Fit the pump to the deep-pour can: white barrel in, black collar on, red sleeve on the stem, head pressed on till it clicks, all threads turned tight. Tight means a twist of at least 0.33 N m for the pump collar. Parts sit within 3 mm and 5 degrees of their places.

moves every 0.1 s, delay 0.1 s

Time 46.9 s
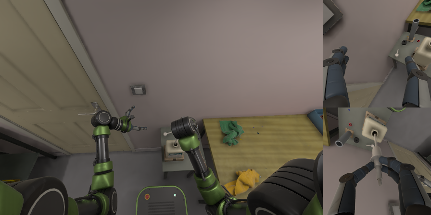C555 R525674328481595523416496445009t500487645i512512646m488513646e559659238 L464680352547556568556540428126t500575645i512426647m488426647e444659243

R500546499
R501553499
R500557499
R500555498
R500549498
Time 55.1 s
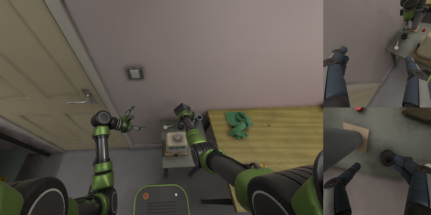C555 R547737374499600500408499461077t500453645i512547646m488546646e547648288 L464680351547556568556540428126t500575645i512426647m488426647e444659243

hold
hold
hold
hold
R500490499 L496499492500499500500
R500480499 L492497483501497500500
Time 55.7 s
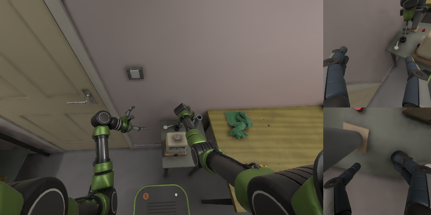C555 R547737374499600500408499461077t500453645i512547646m488546646e547648288 L464680351547556568556540428126t500575645i512426647m488426647e444659243

R500465499 L486495471501494500500
R500453498502500500500 L483493461502492500500
R500443498508500500500 L482491458502492501500
R500438496517500500500 L484490459502492501500
R500438496525500501500 L488491468501494501500
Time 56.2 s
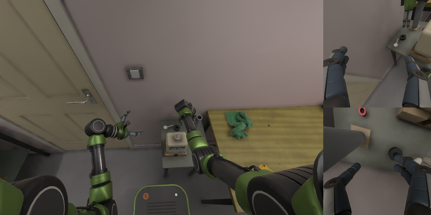C555 R547723374499600502408500461077t500453645i512547646m488546646e548651282 L459678341542555572561541433126t500575645i512426647m488426647e447659231

R501441495530500501500 L493493477501495500500
R501447496529500501500
R501454496525500501500 L499498494
R500470498519500501500
R500485499512500501500
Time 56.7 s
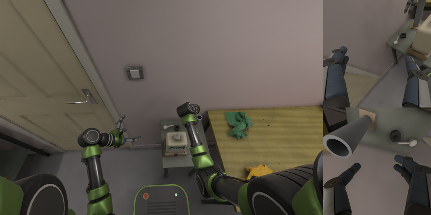C555 R547701374498593537408512463077t500453645i512547646m488546646e551657263 L456676333537554575565543437126t500575645i512426647m488426647e451658222

hold
R500499499503500500500
hold
hold
hold
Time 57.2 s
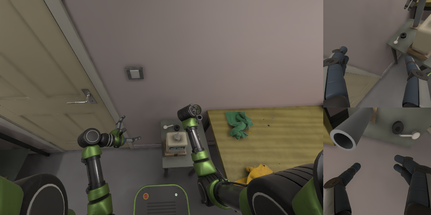C555 R547697374497588547408516465077t500453645i512547646m488546646e552658257 L456676332537554575565543437126t500575645i512426647m488426647e451658222

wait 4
L501500500
hold
hold
L500499499
hold
hold
B500506500
B500515500
B500527500
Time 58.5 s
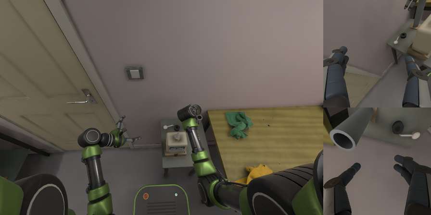C555 R546697374497588547408515465077t500453645i512547646m488546646e550658257 L455676333537554575565543437126t500575645i512426647m488426647e448658222

B500538500
B500547500
B500555499
B501560499
B501564499
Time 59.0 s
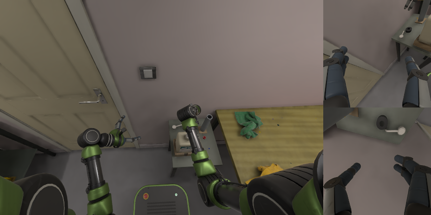C555 R546697374497588547408516465077t500453645i512547646m488546646e552658258 L455676333537554575565543437126t500575645i512426647m488426647e450658222

B500565500
L500500499 B500565500
B500563500
B500558499
B500552499
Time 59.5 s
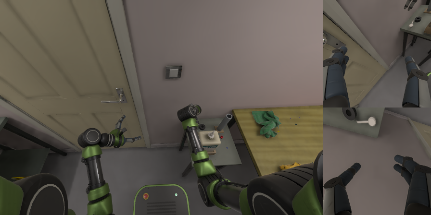C555 R547697374497588547408516465077t500453645i512547646m488546646e550658257 L456676333537554575565542437126t500575645i512426647m488426647e448658222

B500544500
B500535500
B500524500
B501513500
hold
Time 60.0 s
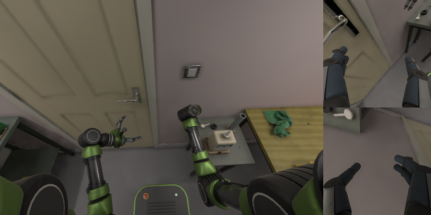C555 R548697374497588547408516465077t500453645i512547646m488546646e554658258 L457676333537554575565542437126t500575645i512426647m488426647e452658222

hold
hold
hold
hold
R505503499499500499500
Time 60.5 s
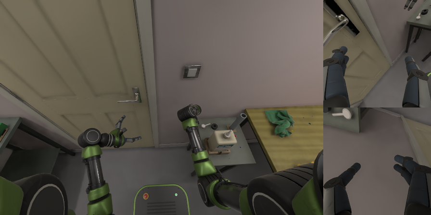C555 R546697373497588547408516465077t500453645i512547646m488546646e551658257 L455676332537554575565543437126t500575645i512426647m488426647e450658222

R513507499
R526515499496499499500
R537521499494498498500
R547526499492497496500
R553529500490496495500
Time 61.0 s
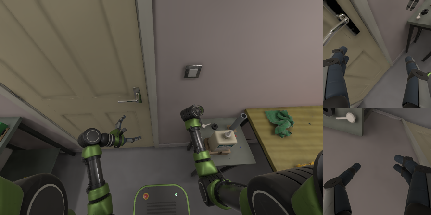C555 R555702374498590543409516463077t500453645i512547646m488546646e554658258 L456676333537554575565543437126t500575645i512426647m488426647e451658222

R557532500488496495500
R558533500486496494500
R559534499485496494500
R559534499485495494500
R559534499486495495500
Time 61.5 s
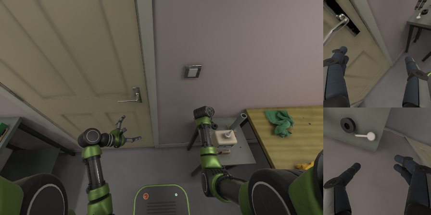C555 R575714374502596528412515456077t500453645i512547646m488546646e556657264 L456676333537554575565543437126t500575645i512426647m488426647e451658222

R558534500487495495500
R555534499488496496500
R551533499490497496500
R542529499492497497500
R532525499495498498500
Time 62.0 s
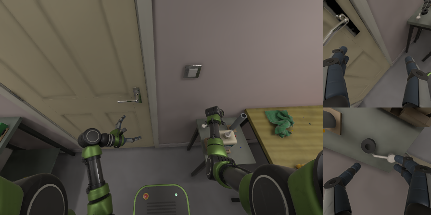C555 R598728374507599510416512447077t500453645i512547646m488546646e562653277 L456676332537554575565543437126t500575645i512426647m488426647e451658222

R520518499
R510512498
R504506499
hold
hold
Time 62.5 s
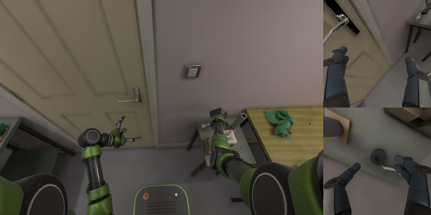C555 R607736374509599506417510445077t500453645i512547646m488546646e566650283 L456676332537554575565543437126t500575645i512426647m488426647e451658222

hold
hold
R500507499t500509500i500491500m500491500
R500515499t500502500i500498500m500498500
R500523499t500507500i500494500m500494500
R501524500t500505500i500495500m500495500
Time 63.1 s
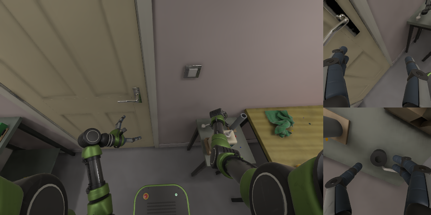C555 R607738374509599506417511446068t500457645i512542646m488542646e567649285 L456676332537554575565543437126t500575645i512426647m488426647e451658222

R500521499
R500514499t500505500i500495500m500495500
R499508499t500502500i500498500m500498500
Rt500509499i500494500m500494500
Rt500502500i500498500m500498500
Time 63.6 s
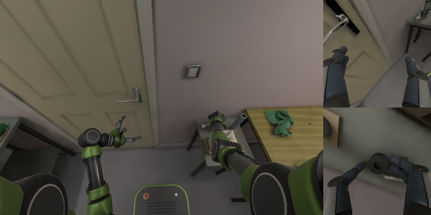C555 R607746374509599506417511446056t500464645i512537646m488536646e568646291 L456676332537554575565543437126t500575645i512426647m488426647e451658222

Rt500508499i500493499m500493499
Rt500497500i500500501m500501500
Ri500501500m500501500
Rt500504501i500496501m500496501
Rt500504501i500495500m500495501
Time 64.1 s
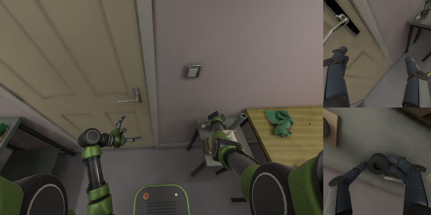C555 R607747374509599506417511445049t500467645i512533647m488533646e569645291 L456676332537554575565543437126t500575645i512426647m488426647e451658222

Rt500504500i500495500m500495500
Rt500499500i500494500m500499500
Rt500504499i500497499m500497499
Rt500511497i500494498m500493498
Rt500517495i500491497m500488497
Rt500517495i500489497m500488497
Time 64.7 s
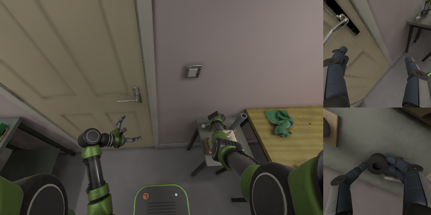C555 R607746374509599506417511446042t500470645i512528647m488529647e569645291 L456676332537554575565543437126t500575645i512426647m488426647e451658222

R500494499t500515496m500487497
R500487499i500488497
R500476499502500499500
R500465498506500498500
R499453498511500497500
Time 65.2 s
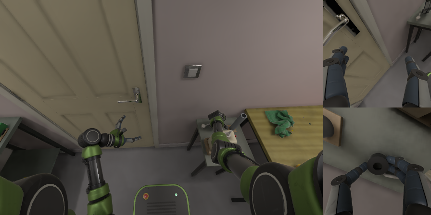C555 R607743374509599506417511446040t500472644i512528646m488529647e568647288 L456676332537554575565543437126t500575645i512426647m488426647e451658222

R499444497517499496500
R499439496520499495500
R499438496522499494500
R499442496521499495500
R499449497517499496500
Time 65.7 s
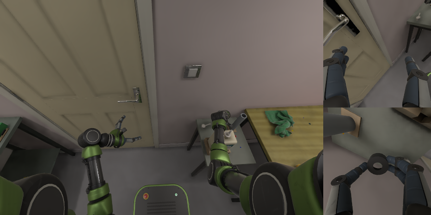C555 R607720374515594530418529450040t500472644i512528646m488529647e561657265 L456676332537554575565543437126t500575645i512426647m488426647e451658222

R500460498512500497500
R500472499507500498500
R500483499504500499500
hold
hold
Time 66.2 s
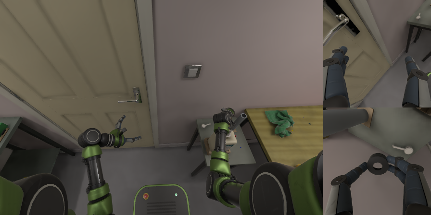C555 R607707374517589543420538454040t500472644i512528646m488529647e560658259 L456676333537554575565543437126t500575645i512426647m488426647e451658222

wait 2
L500499499
R500496499e500496501 L500496499e500497500
R500490499e500490501 L500490499e500490500
R500481500e500482501 L500482499e500482500
R500473499e500476500 L500474499e500476501
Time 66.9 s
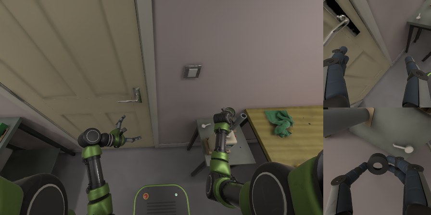C555 R607706374517588543420538454040t500472644i512528646m488529647e560658258 L456676333537554575565543437126t500575645i512426647m488426647e451658222

R500466499e500473500 L500467499e499473502
R499465499e500472500 L499465499e499472502
R499468499e500472500 L499467499e500472502
R499470499e500472500 L499470499e500472501
R500472499e500472500 L500472499e500472500
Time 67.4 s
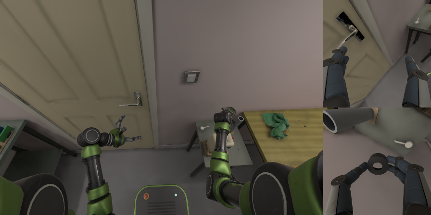C555 R607705374517589543420538454040t500472644i512528646m488529647e560658259 L456674333537554575565543437126t500575645i512426647m488426647e450658222

R500472499e500472500 L500472499e500472500
R500472499e500472501 L500473499e500472500
R500472499e500472501 L500472499e500472500
R500472499e500472501 L500473499e500472500
R500471499e500472501 L500472499e500472500
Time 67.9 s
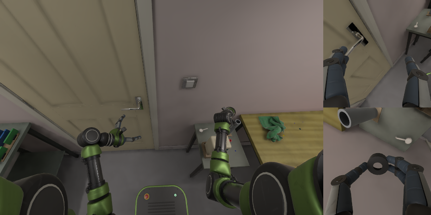C555 R607705374517589543420538454040t500472644i512528646m488529647e560657258 L456674333537554575565543437126t500575645i512426647m488426647e450657222

R500472499e500472501 L499473499e500472500
R500475499e500472501 L499476499e500472499
R500483499e500477501 L499482499e500477499
hold
R499496499 L500496498
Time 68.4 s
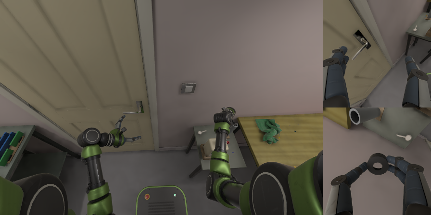C555 R607706374517588543420538454040t500472644i512528646m488529647e560658259 L456676333537554575565543437126t500575645i512426647m488426647e451657222

hold
Rt500513497
L500499499
R500499499
hold
B493500500
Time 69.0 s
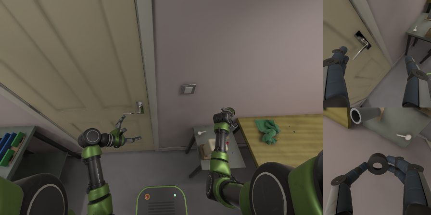C555 R607706374517588543420538454040t500472645i512528646m488529647e560658259 L456676332537554575565543437126t500575645i512426647m488426647e451658222

B479502500
B463504499
B456505499
B459504499
B471502500
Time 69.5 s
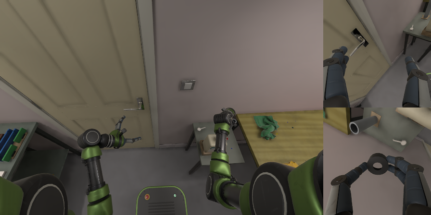C555 R607706372517589543420538454040t500472645i512528646m488529647e559658254 L456676331537554575565543437126t500575645i512426647m488426647e451658218

hold
hold
hold
hold
hold
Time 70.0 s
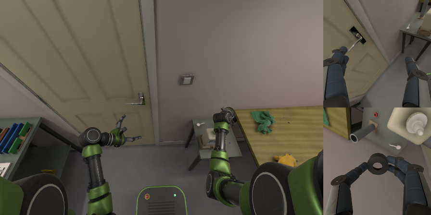C555 R607707374517589543420538454040t500472645i512528646m488529647e560658257 L456677333537555575565542437126t500575645i512426647m488426647e450658221

hold
hold
hold
hold
hold
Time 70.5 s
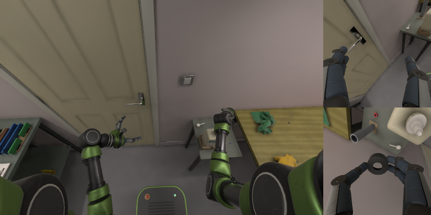C554 R607706375517588544420538454040t500472645i512528646m488529647e560658261 L456676333537554576565543437126t500575645i512426647m488426647e451658224

hold
hold
hold
R498490493500499500500
R497484488499498499500
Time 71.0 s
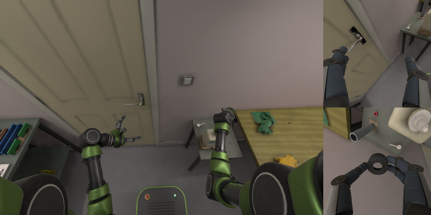C555 R607706374517588543420538454040t500472645i512528646m488529647e560658258 L456676332537554575565543437126t500575645i512426647m488426647e451658221

R493482476498492496500
R489484462496485493500 L500500501
R487488452490480493500
R487492451482478495500
R489499461473481502500
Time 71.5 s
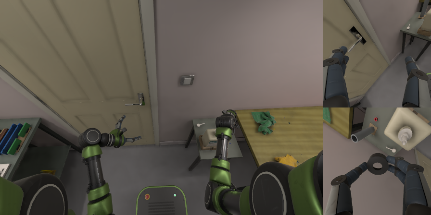C555 R604701363517590541429540442040t500472645i512528646m488529647e557659248 L456676333537554575565543437126t500575645i512426647m488426647e450658222

R492507474468486507500
R495512486473491507500
R498513494483495505500
R499510497
hold
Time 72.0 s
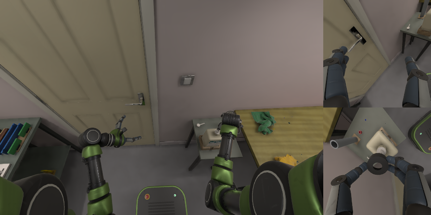C555 R601704352507599510441512420040t500472645i512528646m488529647e558659252 L456676333537554575565543437126t500575645i512426647m488426647e450658222

hold
R499499497
hold
hold
hold
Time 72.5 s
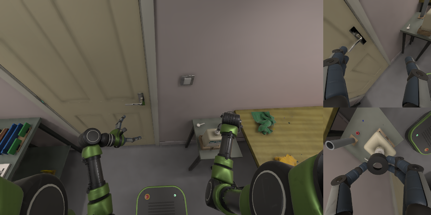C555 R601705352506599509441511420040t500472645i512528646m488529647e559659252 L456676333537554575565543437126t500575645i512426647m488426647e451658222

hold
R500499500
hold
hold
Rm500486496
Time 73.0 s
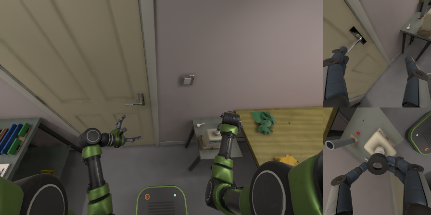C555 R601705352506599509441511420040t500472645i512528646m488529647e559659252 L456676333537554575565543437126t500575645i512426647m488426647e450658222

hold
hold
R499510499499500501500
R499520500
R499529500499500502500
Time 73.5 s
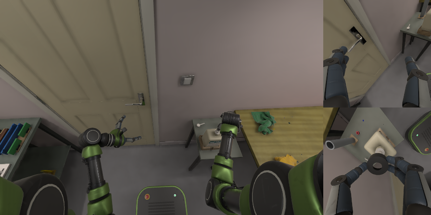C555 R601707352506599508441510420040t500471645i512528646m488529646e559659253 L456676333537554575565543437126t500575645i512426647m488426647e451658222

R500533500499500502500
R500533500
R500531499
R500525499
R500519499
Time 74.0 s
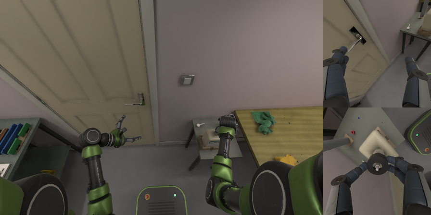C555 R601720353504600507441508420040t500471645i512528646m488529646e559659254 L456676333537554575565543437126t500575645i512426647m488426647e450658222

R500514499
R500512499
R500511499
R500510499
R500507499
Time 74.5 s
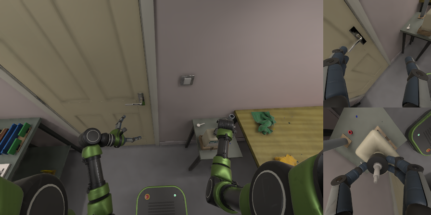C555 R601726353504600507441508420040t500471645i512528646m488529646e559659254 L456676333537554575565543437126t500575645i512426647m488426647e450658222

hold
hold
hold
hold
R500502499500512500500
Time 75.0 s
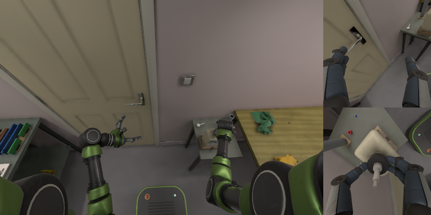C555 R601727353504600507441508420040t500471645i512528646m488528646e560659255 L456676333537554575565543437126t500575645i512426647m488426647e451658223

R500502499500526500500
R500502499500542500500
R500502499500554500500
R500502499500561500500
R500502499500565500500
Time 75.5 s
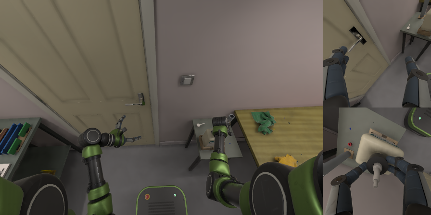C555 R601727353506600505412507453040t500471645i512527646m488528646e560658259 L456676333537554575565543437126t500575645i512426647m488426647e451658223

R501502499500566500500
R501502499499566500500
R501502498499566500500
R501501498499566500500
R501501498499566500500
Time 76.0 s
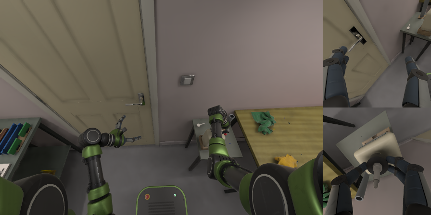C555 R602727353507600499412506548040t500471645i512527646m488528646e564652280 L456676333537554575565543437126t500575645i512426647m488426647e451658223

R501501498498565500500
R501501497498558500500
R501501497499548500500
R500501497499532500500
hold
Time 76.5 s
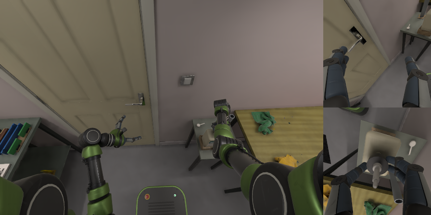C555 R602727352504600494468507594040t500471645i512528646m488528646e571643294 L456676333537554575565543437126t500575645i512426647m488426647e451658222

hold
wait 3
R500500498t500507499i500494499m500494499
R500500499t500499500i500499500m500499500
Rt500498500i500501500m500501500
R500500499500498500500t500497500i500503500m500502500
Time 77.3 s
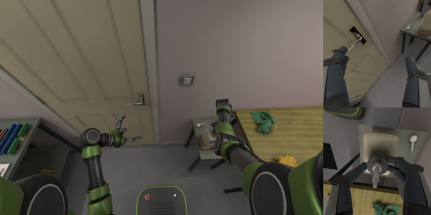C555 R601727352503600493473508596041t500471645i512528646m488529646e571642295 L456676332537554575565543437126t500575645i512426647m488426647e451658222

R499500498500488500500t500497500i500504500m500504500
R499499498500474500500t500495500i500506500m500506500
R498499499501457500500i500505500
R499499499501445500500
R499499498500437499500
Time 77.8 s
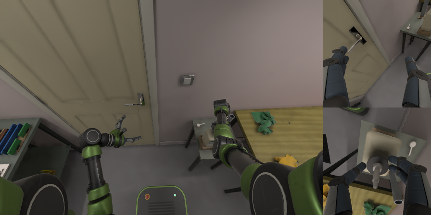C555 R601727352505600495446507584053t500465645i512535646m488535646e567647288 L456676332537554575565543437126t500575645i512426647m488426647e450658222

R499499497500434499500t500499500
R499499497500432499500
R499499498500432499500
R500499498500432499500
R500499498501432499500
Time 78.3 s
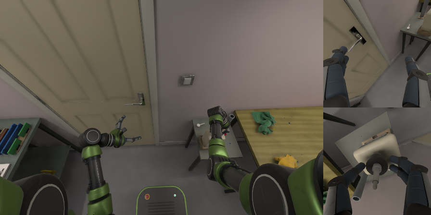C555 R601727352506600500402506517055t500464645i512536646m488536646e562654273 L456676333537554575565543437126t500575645i512426647m488426647e451658222

R501499498501433499500
R501499498502435499500
R501498499502442499500
R501498499502451499500
R502498500502467499500
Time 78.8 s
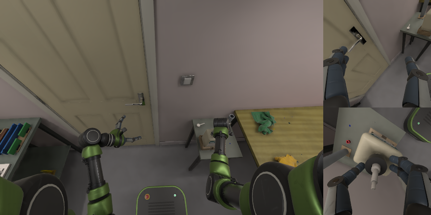C555 R601727352503600505431506428055t500464645i512536646m488536646e559659255 L456676333537554575565543437126t500575645i512426647m488426647e451658222

hold
R501499500
hold
R500499499500499500500
hold
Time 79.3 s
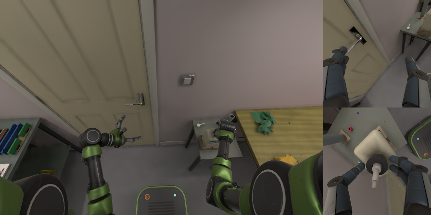C555 R601727352503600508449508415055t500464645i512536646m488536646e559659254 L456676333537554575565543437126t500575645i512426647m488426647e450658222

hold
hold
R500499500501500499500t500504500i500495500m500495500
R500499500501500498500
R500499500501500497500t500504500
Rt500504500i500495500m500496500
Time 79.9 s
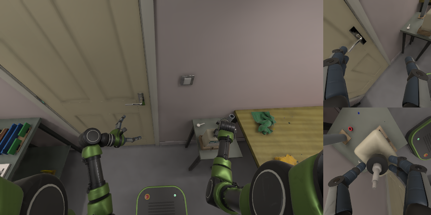C555 R601727353504600508449509414050t500466645i512533646m488533646e559659253 L456676333537554575565543437126t500575645i512426647m488426647e450658222

Rt500504500i500495500m500496500
R500499499501502500500t500504500i500495500m500496500
R500499499501513500500t500500501i500499500m500500501
R500500499500526500500t500505499i500496499m500496499
R499500499499543500500t500511497i500491498m500492498
